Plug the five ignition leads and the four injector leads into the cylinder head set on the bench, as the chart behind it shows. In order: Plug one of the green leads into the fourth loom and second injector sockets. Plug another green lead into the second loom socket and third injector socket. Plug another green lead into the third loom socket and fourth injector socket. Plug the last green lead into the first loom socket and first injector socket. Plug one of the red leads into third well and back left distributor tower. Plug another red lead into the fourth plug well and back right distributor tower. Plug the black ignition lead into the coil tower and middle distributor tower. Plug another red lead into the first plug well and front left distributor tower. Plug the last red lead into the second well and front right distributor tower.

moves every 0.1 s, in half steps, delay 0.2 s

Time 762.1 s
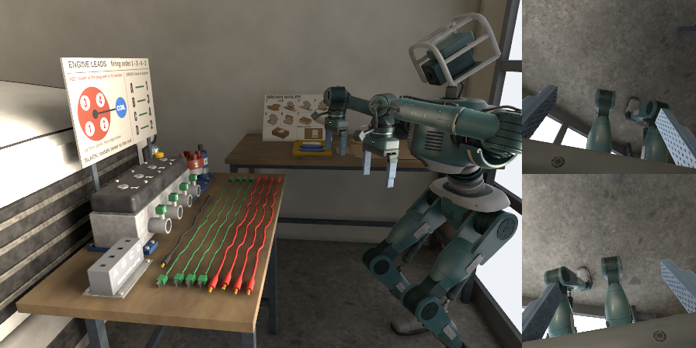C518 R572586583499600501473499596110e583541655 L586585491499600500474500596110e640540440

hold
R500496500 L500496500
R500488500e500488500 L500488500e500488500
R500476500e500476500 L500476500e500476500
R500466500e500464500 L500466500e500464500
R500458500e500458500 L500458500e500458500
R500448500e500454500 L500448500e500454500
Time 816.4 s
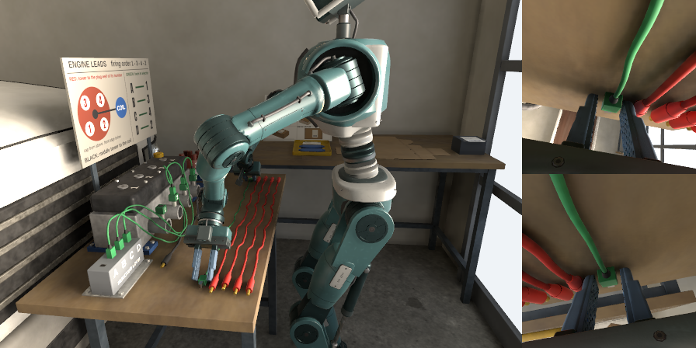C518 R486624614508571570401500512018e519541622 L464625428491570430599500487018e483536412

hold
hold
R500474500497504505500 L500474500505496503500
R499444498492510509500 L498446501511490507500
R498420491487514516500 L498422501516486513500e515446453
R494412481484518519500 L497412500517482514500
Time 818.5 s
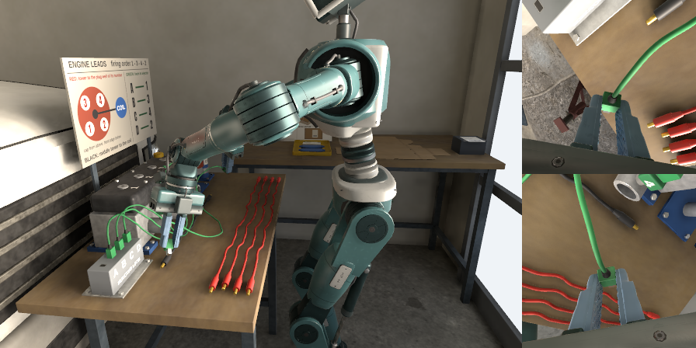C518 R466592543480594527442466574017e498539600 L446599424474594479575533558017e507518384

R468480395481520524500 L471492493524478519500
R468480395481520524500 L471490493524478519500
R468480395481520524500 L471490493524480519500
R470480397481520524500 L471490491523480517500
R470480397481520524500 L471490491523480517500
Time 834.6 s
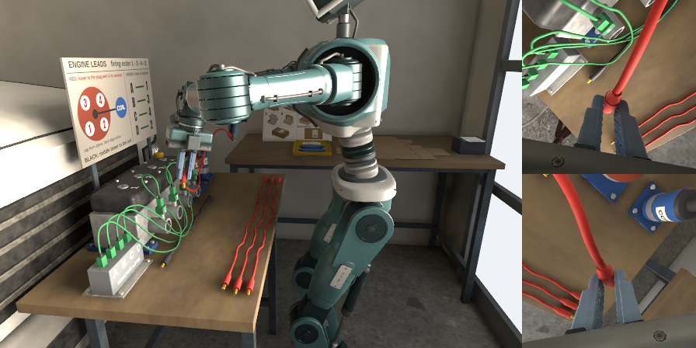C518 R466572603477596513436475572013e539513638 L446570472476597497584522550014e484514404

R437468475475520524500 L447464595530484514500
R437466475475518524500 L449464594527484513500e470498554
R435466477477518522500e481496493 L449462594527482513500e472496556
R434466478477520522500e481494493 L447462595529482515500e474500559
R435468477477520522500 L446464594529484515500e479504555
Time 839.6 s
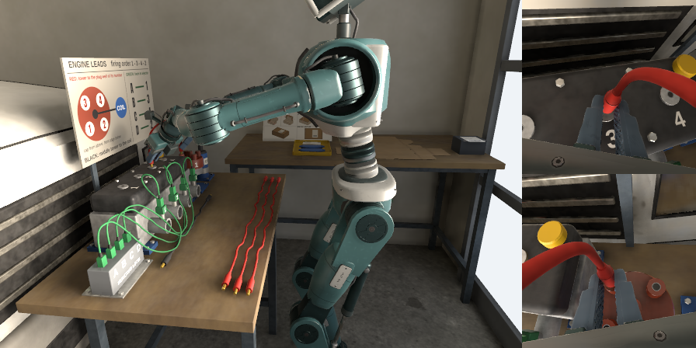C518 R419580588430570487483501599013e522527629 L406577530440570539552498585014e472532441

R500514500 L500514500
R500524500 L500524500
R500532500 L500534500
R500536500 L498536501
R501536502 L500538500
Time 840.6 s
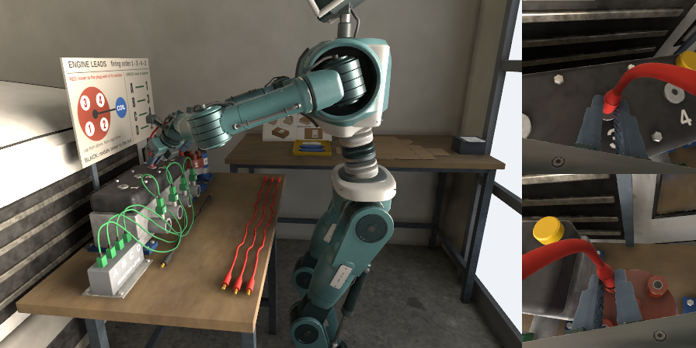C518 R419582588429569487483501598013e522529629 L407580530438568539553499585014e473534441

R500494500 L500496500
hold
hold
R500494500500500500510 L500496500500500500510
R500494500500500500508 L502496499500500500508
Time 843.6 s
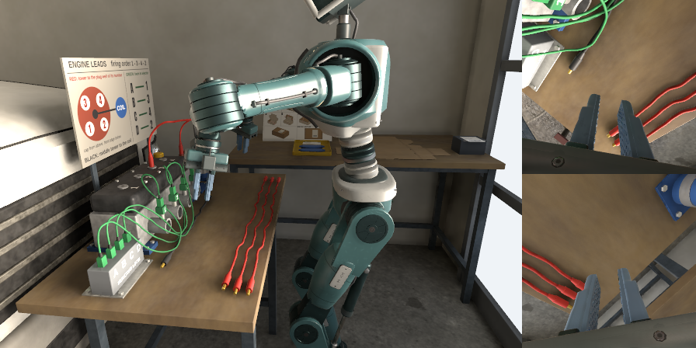C518 R482591604490595530420475554021e538518638 L461590463484596475593523529022e484518405

R550526515523480478500 L544530428471516485500
R548526517525480476500 L542528430471518485500
R547528518524482479500 L542530430470518486500
R541534515523482480500 L536536438471516488500
R534540513521482479500 L528544450474516488500
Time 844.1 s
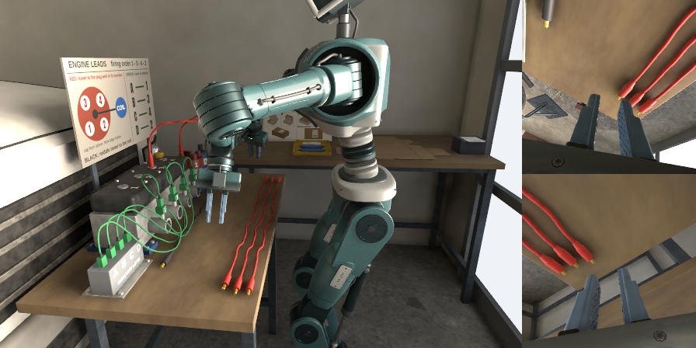C518 R495598609503587549407484533021e535522636 L473598444490587452599515508022e487521401

R525550510520484480500 L521554463474514488500
R515560508518486482500 L513560475475514490500
R510564505517486486500 L507562486479512491500e478536542
R504562502514488488500e460536469 L503558492484510493500
R501544502509492492500 L500544497490506495500
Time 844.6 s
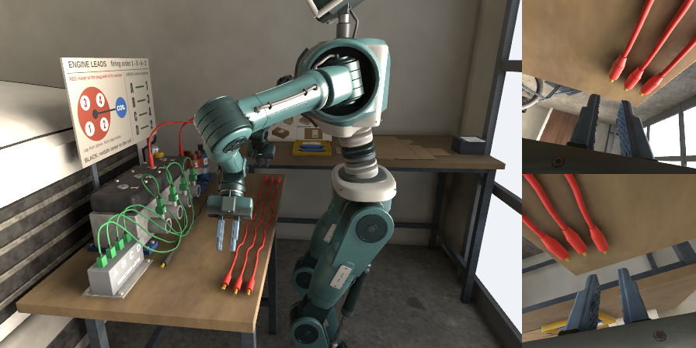C518 R502611612508575566402496517021e526531630 L479612433491575434600504491022e484530408

R500520500
hold
L501500502500500500500
hold
L500500500
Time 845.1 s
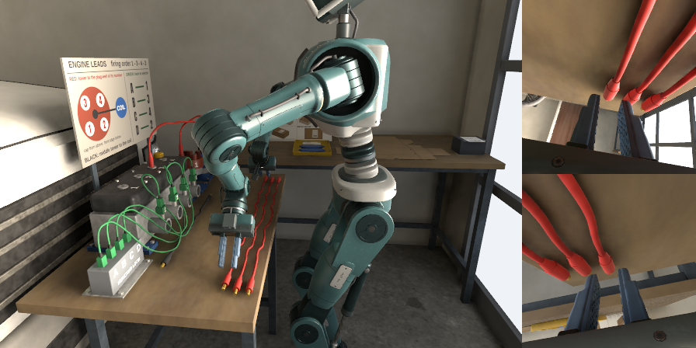C518 R502619612508571570401500512021e522534627 L479619432491571430599500488022e483533412

R500502503 L500502497
R502508509 L501508492
R505516515 L500516484
R503520519 L497520479
R501522520 L497520479
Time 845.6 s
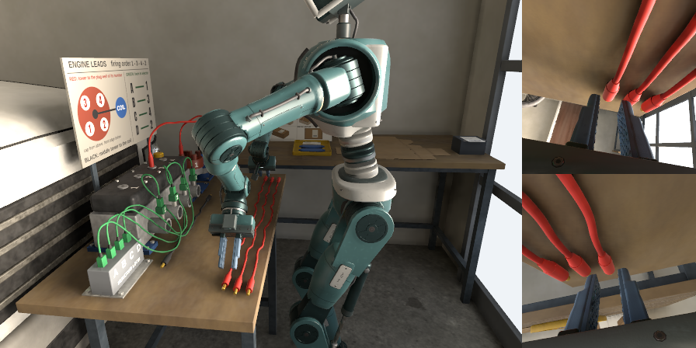C518 R502620614508571570401500512021e523534627 L479620431491571430599500488022e483534412

R503520519 L497520481
R502514514 L498514486
R501506507 L499506493
L499502498500502500500
hold
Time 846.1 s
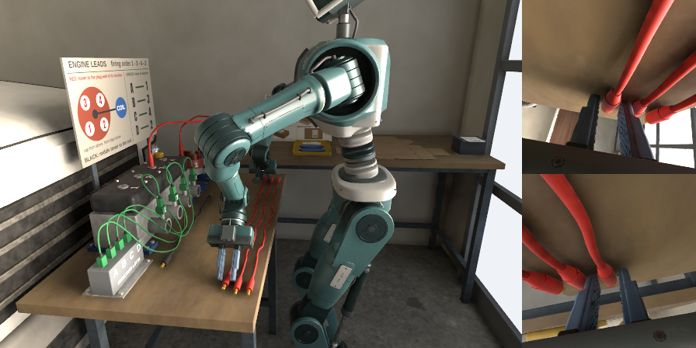C518 R503624618508571570401500512021e524535628 L479625427491571430599500488022e485535410

R500500500500500497478 L501500502500500500478
hold
R500500500500500500500
hold
hold
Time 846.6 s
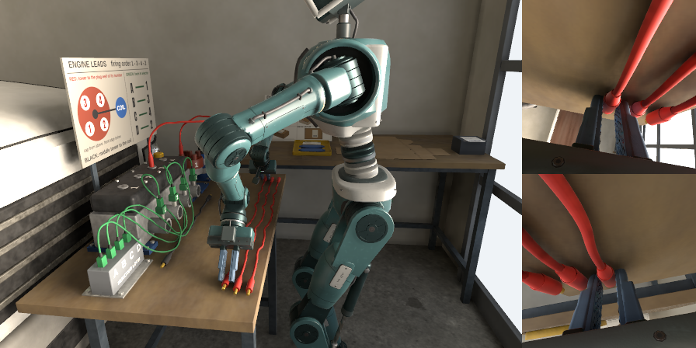C518 R503624618509571570401501512014e524535628 L479625427491571430599500487014e484535410

hold
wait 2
R499476498494504505500 L498472501508496503500
R499450498489510512500 L500440503516490507500
R497424497485514516500 L500414503523486512500
R496412498482516518500 L500402506527482513500
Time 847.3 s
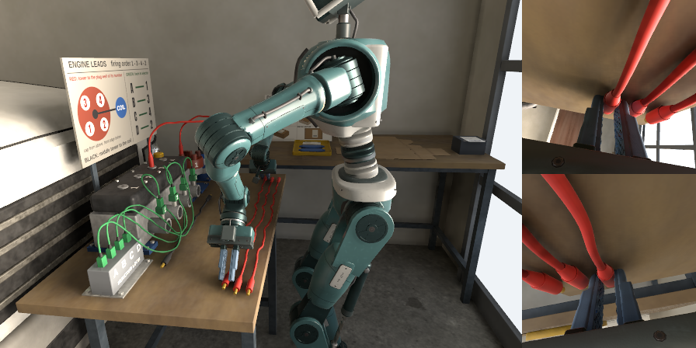C518 R503621618508573568401498514013e527532631 L478621427491573433599502489014e486531405

R493406498479518521500 L496396511530482514500e549430434
R492408497477520520500 L491398521530482514500e550442444
R485416495477520520500 L483408538530480514500e535456464
R478424493479518521500 L476418555530480514500
R468434493479518521500 L464434575530482514500
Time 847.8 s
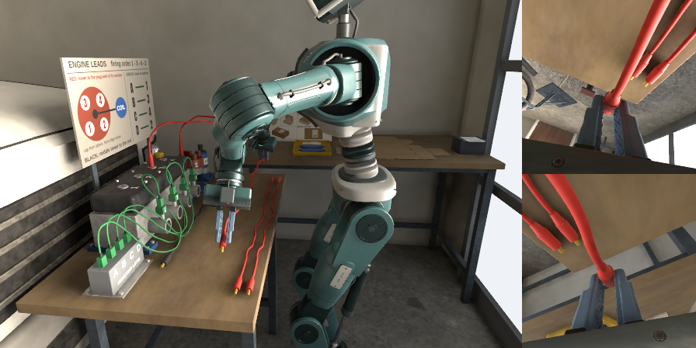C518 R501598617504586552406485531013e545518639 L477595431490587453598516507014e498515389

R461444491479518521500 L458448589527482513500
R451454489479518521500 L453462598526484512500
R444462487479518521500 L451470603526486512500
R439468487477518520500 L451472603526486512500e453490553
R436470487479518521500e489490499 L451472603526486512500e457488555
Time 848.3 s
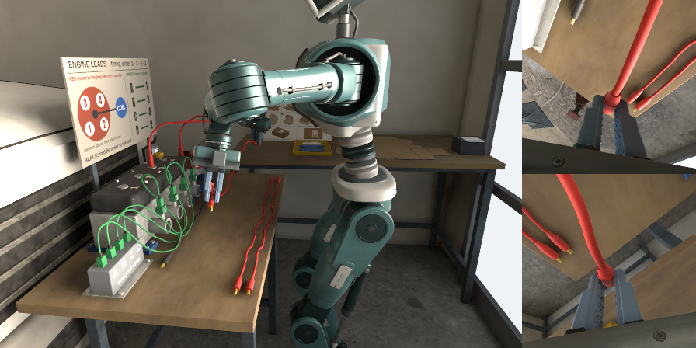C518 R491582614493594534417476550013e552514641 L467580453484595474593523528014e490511397

R436472487479518521500 L449472604526486512500
R434472485477518522500 L449470604526486512500
R434472485477518522500 L450470601526484512500
R433470486479518521500 L450470601526484512500
R434470488479518521500 L451472603525486513500
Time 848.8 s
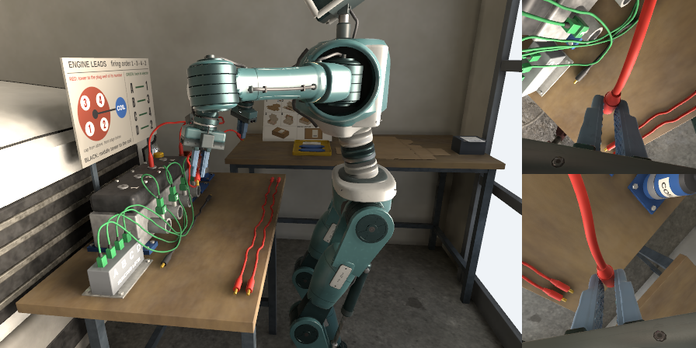C518 R474574610479596516432474569013e548512640 L453572480476597494586524546014e479510412

R434472488477518522500 L451470603525486513500e472500563
R436470487477518522500 L451468603526486512500e477496562
R436470487479518521500 L448468602527486513500e479498565
R434470488479518521500 L447470601526486515500e482502568
R433470489478518524500 L448468600525486513500e485502571
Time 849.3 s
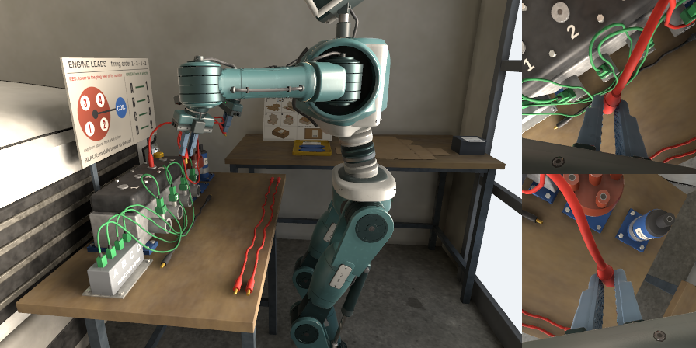C518 R457566607462593502450478584013e543512639 L440564508466593512576520562014e472510429

R434470488478518524500 L450468601525486513500e489504567
R436474487479518521500 L450468601527486513500e492506570
R436490489480518520500 L447480595527486513500e495510570
R436508489480516520500 L445496589525486513500
R441530490483514517500 L447522574520486512500
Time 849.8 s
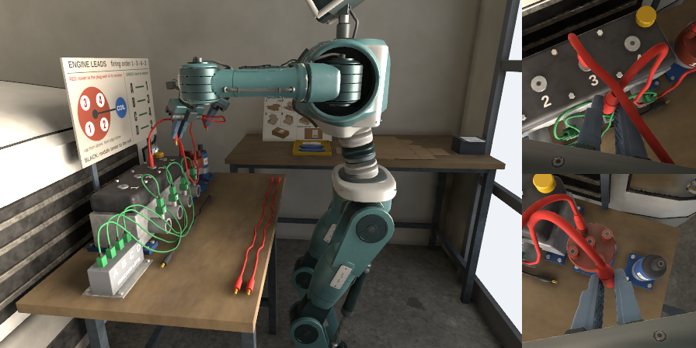C518 R439558604445583492468488594013e537513638 L426556535453584527564512576014e469511449

R447546490486512515500 L452540557519488510500
R457556492489508512500e471516488 L457554539516492510500
R465556493492506509500e474516488 L462560527512494508500
R469552495494506508500e475524487 L469562519511494507500
R475548495494506505500 L473554515510494505500
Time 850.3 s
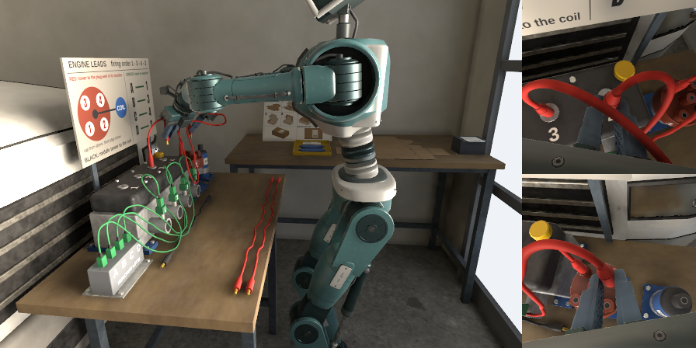C518 R425569601433574488479497598013e529517634 L414564551443574535556503583014e470521462

R485528497 L484532509
R496510498 L494512502
hold
hold
hold
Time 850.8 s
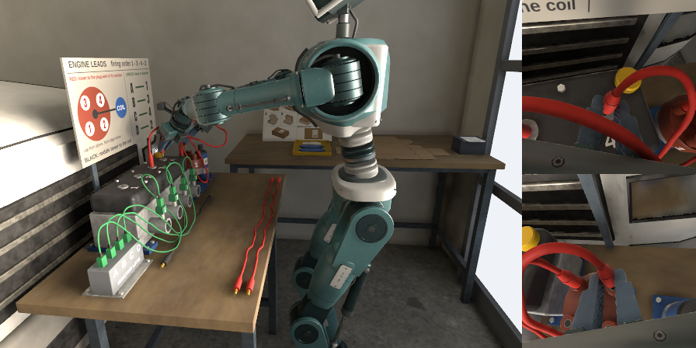C518 R420576600431571488482500598013e526521633 L409573554440571537553500585014e472525465

hold
hold
hold
hold
R500508500498500501500 L500508500501500502500
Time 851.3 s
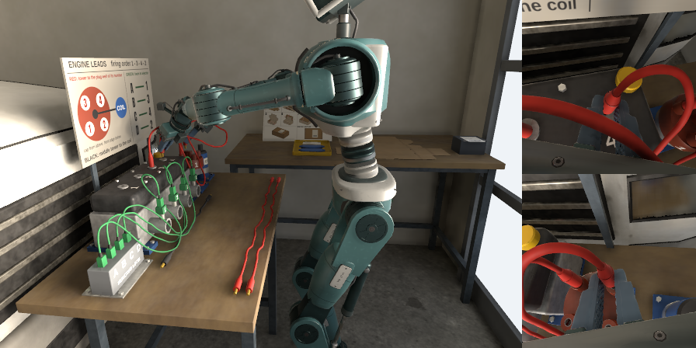C518 R420577600431571488482500598013e526521633 L409573554440571537553501585014e472525465

R501516502 L503516500503500500500
R501520502 L503520500503500500500
R500516500 L498516501
hold
R500508500 L500506500
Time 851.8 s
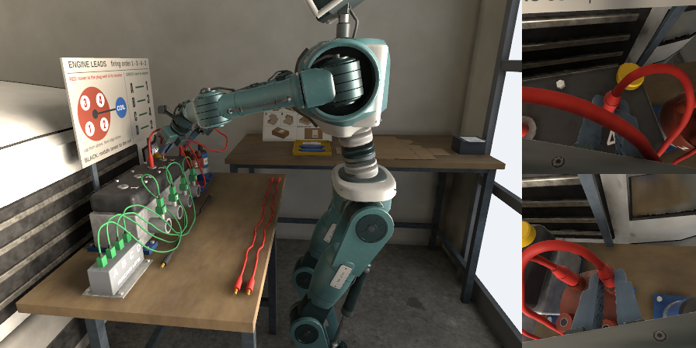C518 R420579601430570487482500598013e527522632 L409576554439570538553500585014e472528465

hold
hold
R500514500 L500514500
R500524500 L500524500
R500532500 L500534500
R500536500 L500536500
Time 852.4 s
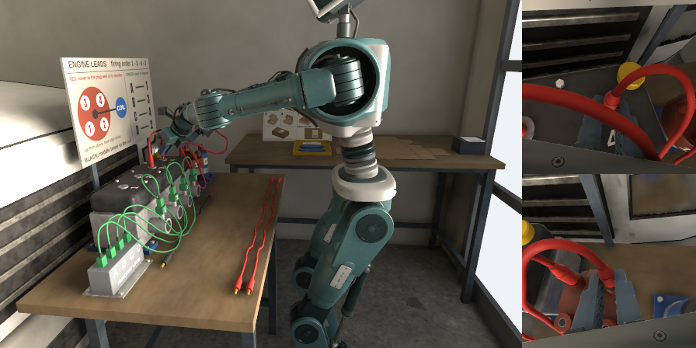C518 R420581601430570487482500598013e526523632 L409578554439569538553500585014e473529465

R501536502 L502536499
R503532500 L503532497
L503528497
R503524500 L502526499
R500512500 L500512500
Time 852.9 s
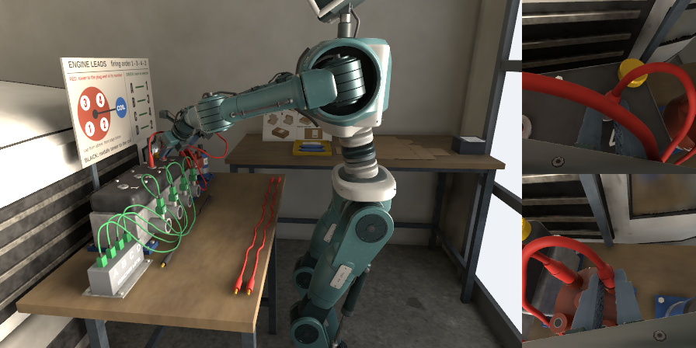C518 R420583601428568487482500598013e526524632 L409579554438568539553500585014e473530465

R500498500 L500498500e497486503
R500494500 L500496500
hold
hold
R500494500498500501510 L502494499500500500510
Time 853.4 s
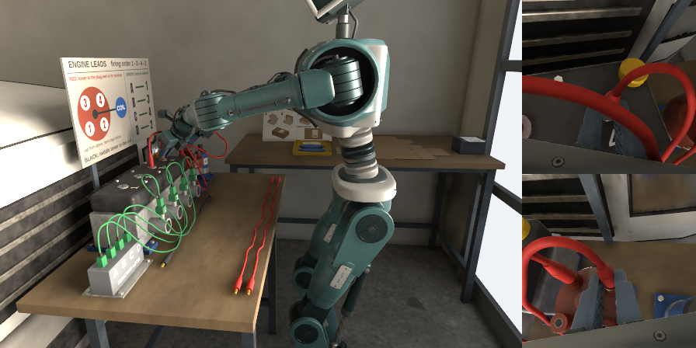C518 R420582601430571487482500598013e526524632 L409579554440570538553500585014e472529465

R500494500498500501508 L502494499500500500509
hold
L500502500
R513494502 L507496496
R531476505502500499500 L519480489
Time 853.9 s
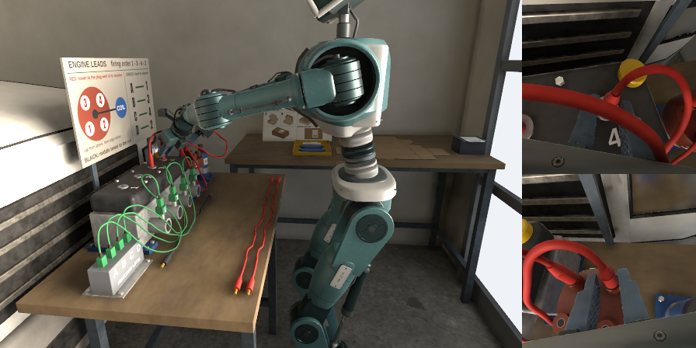C518 R420582601430570487482501598021e526523632 L409579553440570538553500585023e472528465

R554460511503496497500 L536466477497502500500
R577456513505490496500 L549462468490506498500
R594466512508482493500 L560462462485512495500
R605478505509476489500 L567464456482514492500e491460450
R603494494511472488500 L567472453479516491500e494458456
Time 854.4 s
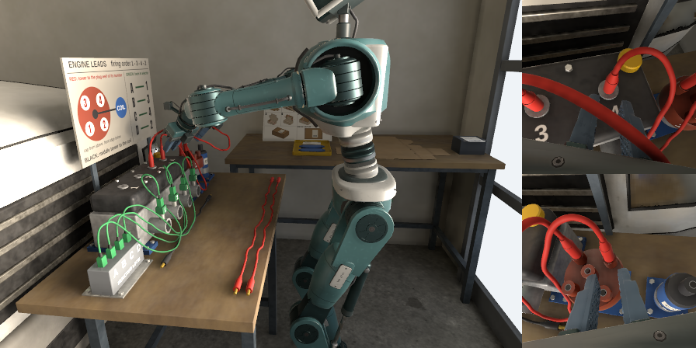C518 R437573603433573485476498597021e541518638 L420571547443573536557504582022e470523455

R597516481512468487500 L563486454477520491500e497466463
R590532470514466485500 L553500457474520491500e499478472
R585538467514466485500 L540516458474520491500e500486479
R581538465514466485500 L534526460475520490500e500488484
R578538465514466485500 L530528461475518490500
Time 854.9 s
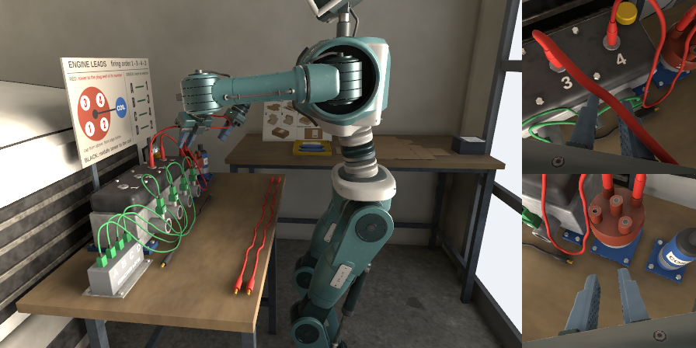C518 R462577598447582478449491586021e556514641 L435568535454584529570515570023e469516445

R571540463514466485500 L530528461477518491500
R558542461512466487500 L529526460477520491500
R540548455512468487500 L530528461475520490500
R524552451514468485500 L530528461475518490500
R510554450515466487500e424522488 L530528461477520491500
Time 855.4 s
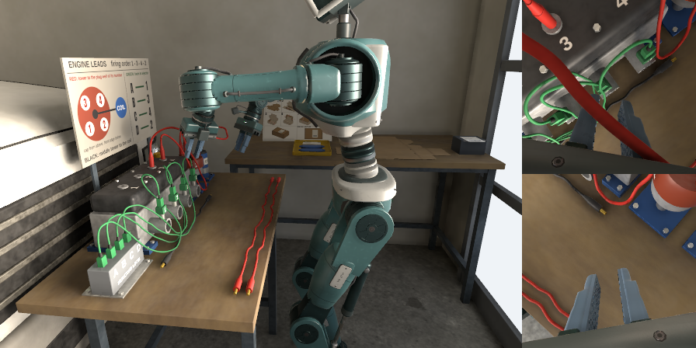C518 R478588587465590475425489565021e556516641 L443575525466593516583521552023e470514442

R500556445515466487500e412522483 L529528460477520491500
R493556443515468487500 L527528458475518492500
R493558443514468485500 L527526461475518492500
R493558446512468487500 L527526461477520491500
R489556447514468488500 L529526460475520490500
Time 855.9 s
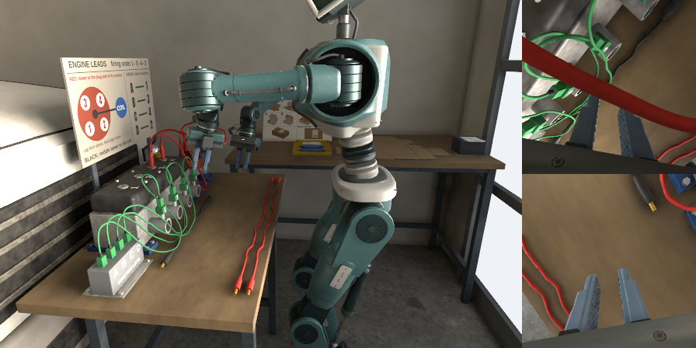C518 R479603573484597480407492537021e533523635 L451583514475597500592524531023e470514441

R472550452512472490500 L529526460475518490500
R451544461511476491500 L530524461477518491500e500496506
R437534475508484493500 L529524460477520491500
R430524486505492496500 L526524459477520491500
R430516495502496499500 L527526461477518491500
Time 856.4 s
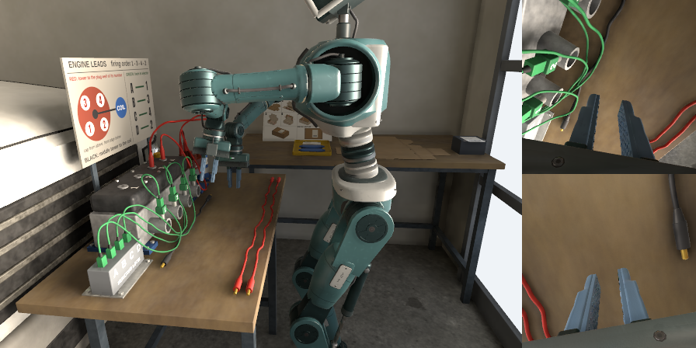C518 R469616562497599488401499514021e512531621 L458589504482597483598520509023e470514441

R429512497500496500500 L527524461477518491500
R432510500 L525520465478518493500
R436510499500498500500 L519516470482514494500
R453508498 L513512481489508496500
R479504500
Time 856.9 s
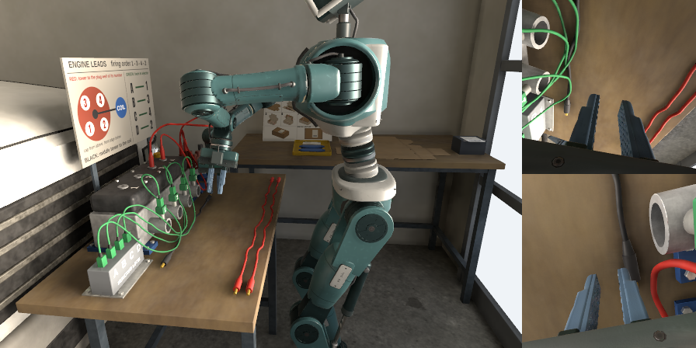C518 R450620561499599489401500510021e503534610 L465595494484593467599513490023e470516443

L502500499
hold
hold
hold
hold
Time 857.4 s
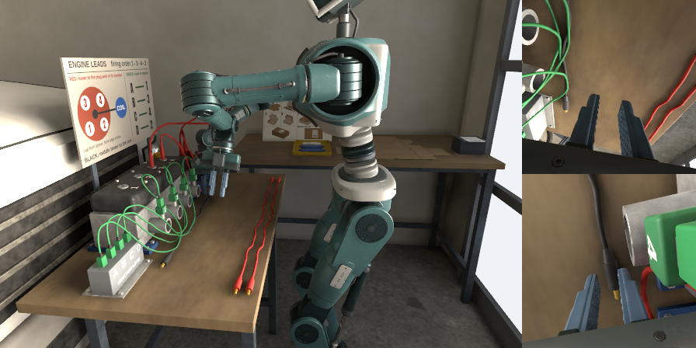C518 R448620561499599489401500510021e502535608 L466596493485592465599512488023e470516443

hold
R496504501
R493508501
R493516498
R497520497
R500520497e491504489
R502518499e493502492
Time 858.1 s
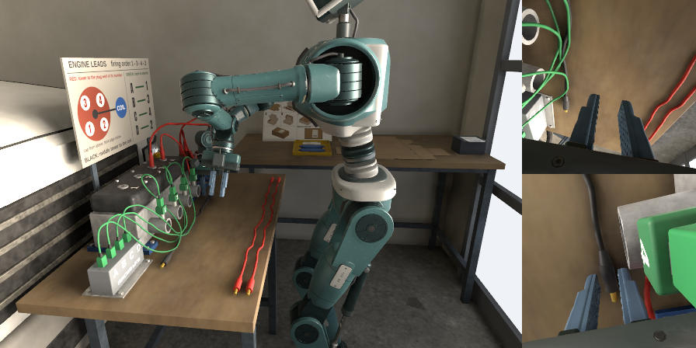C518 R446623561499599489401500510021e501537607 L466596493485592465599512488023e470516443

R500510500e496502495
Re499502498
hold
R500500500502500499478
hold
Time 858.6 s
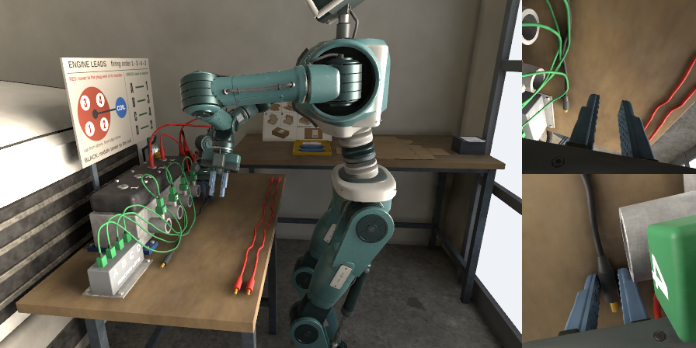C518 R447626561499599489401500510021e501537606 L466596493485592465599512488023e470516443

hold
hold
R503500500
R514500498
R529498497
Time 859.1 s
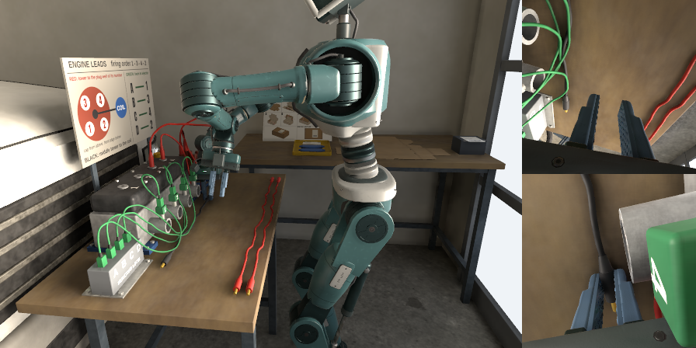C518 R447626561499599490401500510013e500537606 L466596493485592465599512488023e470516443

R536498496
R539498496
R539500496
R539500496
R539500496500498500500
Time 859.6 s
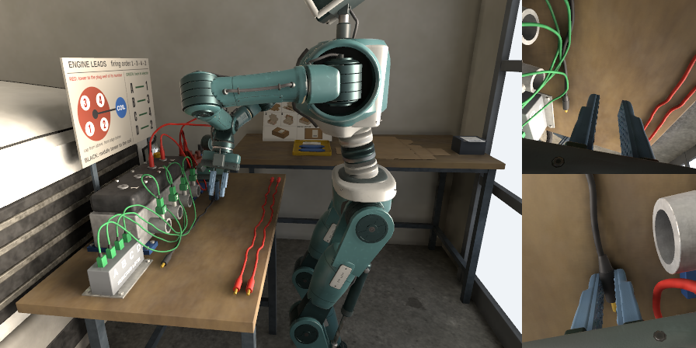C518 R455625560499599490401500510013e504536611 L466596493485592465599512488023e470516443

R536500496500498500510
R521500497500500500500
hold
hold
R500496500500500500516
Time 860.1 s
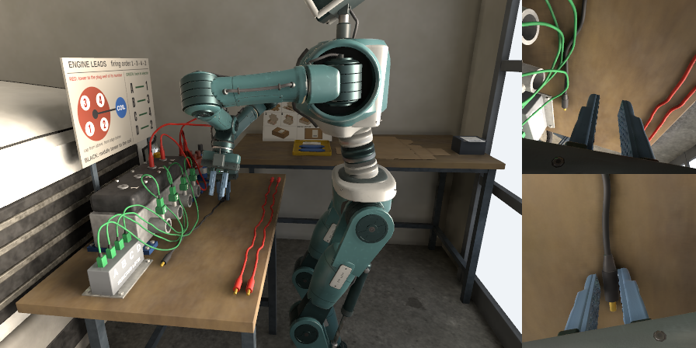C518 R463625559499599490400500510023e507536614 L466596493485592465599512488023e470516443

R502476499503500500500
R500458500509500498500
R500468497519500497500
R500488494526500496500
R502500496530500498500
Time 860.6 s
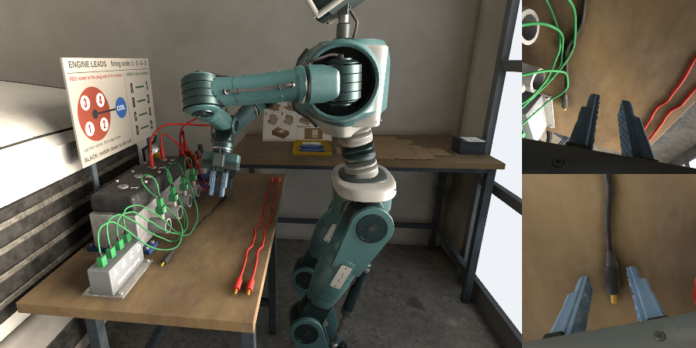C518 R463620559500600494401500510039e505533613 L466596493485592465599512488023e470516443

R502500496531500497500
R502498496531500497500e463496447
R500498494531500497500
R502500496531500497500
R503500495530498498500
